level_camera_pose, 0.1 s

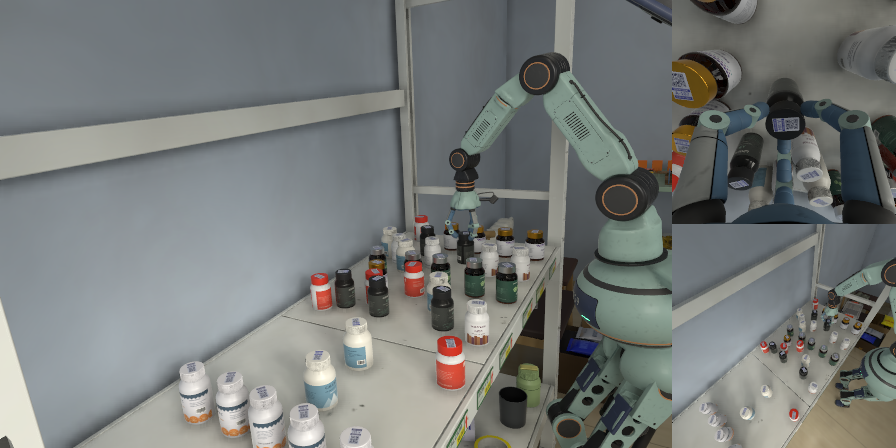R 389 502 1533, 0 100 0, -68 0 -74, 43, tips 0 -28 146, 26 15 146, -27 15 146. Base. Camera 601, -2 27 96, 100 8 0
R597626633500600500432500426043t500500500i500500500m500500500 B500500500

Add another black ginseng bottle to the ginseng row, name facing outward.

R597625633500600500432500426024t500518492i475486488m526485488
